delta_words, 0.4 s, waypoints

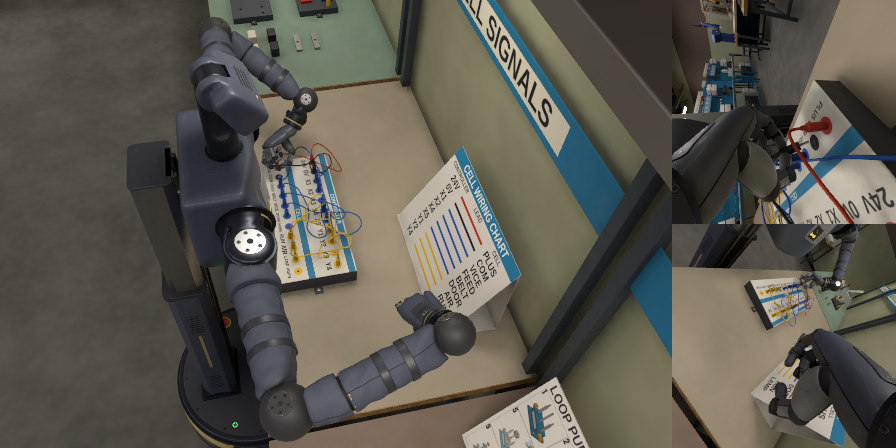R 179 1095 576, 21 96 16, -57 -1 82, 13, tips 18 27 107, 18 67 107, 7 43 74, -10 40 66, -22 39 60. L -158 1293 1204, 13 75 -64, 98 0 21, 0, tips 18 -35 106, 19 -55 108, 7 -45 63, -10 -43 55, -22 -42 51. Base. Camera 1385, 1 79 61, 100 -1 0

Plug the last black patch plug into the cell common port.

R left 1 near 1 tipaway 0t500500500i500501500m500500500r500500500l500500500 L down 8 near 1 tipaway 0 close 1t500493497i501508495m500501501r500500500l501501500 B500500500
